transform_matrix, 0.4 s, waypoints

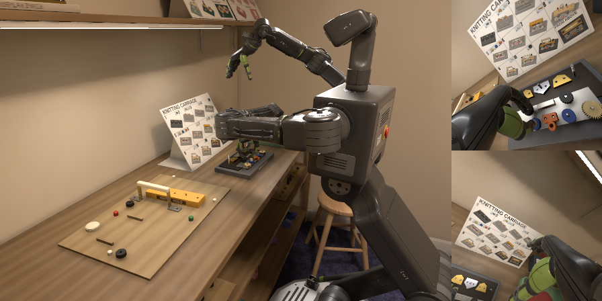R 561 -179 385, 0 0 -100, 100 0 0, 96, tips 15 -12 123, 21 106 124, 4 106 125, -13 107 122, -28 104 102. L 445 -85 68, -2 0 -100, -93 -37 2, 20, tips 14 -30 124, 24 -65 125, 6 -65 125, -10 -40 66, -22 -40 59. Base. Camera -205 950 574, 56 -74 -37, -80 -59 -1
right matrix: 0.000 1.000 0.000 0.561 1.000 0.000 0.000 -0.179 0.000 0.000 -1.000 0.385; gripper: 0.096; thumb: 0.015 -0.012 0.123; index: 0.021 0.106 0.124; middle: 0.004 0.106 0.125; ring: -0.013 0.107 0.122; little: -0.028 0.104 0.102
left matrix: 0.373 -0.928 -0.015 0.445 -0.928 -0.373 -0.005 -0.085 -0.001 0.016 -1.000 0.068; gripper: 0.020; thumb: 0.014 -0.030 0.124; index: 0.024 -0.065 0.125; middle: 0.006 -0.065 0.125; ring: -0.010 -0.040 0.066; little: -0.022 -0.040 0.059
base: 0.000 0.000 0.000

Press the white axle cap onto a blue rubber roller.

right matrix: 0.000 1.000 -0.002 0.564 1.000 0.000 0.001 -0.180 0.001 -0.002 -1.000 0.384
left matrix: 0.377 -0.926 -0.003 0.448 -0.926 -0.377 0.001 -0.083 -0.002 0.003 -1.000 0.083; gripper: 0.017; thumb: 0.021 -0.034 0.123; index: 0.023 -0.066 0.125; middle: 0.006 -0.066 0.125
